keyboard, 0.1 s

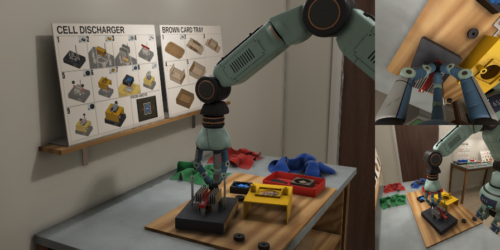R 66 393 1198, 0 100 0, 94 0 -34, 11, tips 0 -13 146, 10 9 147, -12 7 147. Base. Camera 495, 0 20 98, 100 1 0

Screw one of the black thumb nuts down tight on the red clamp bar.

> r1 q11 z4 middle 1 -1 0
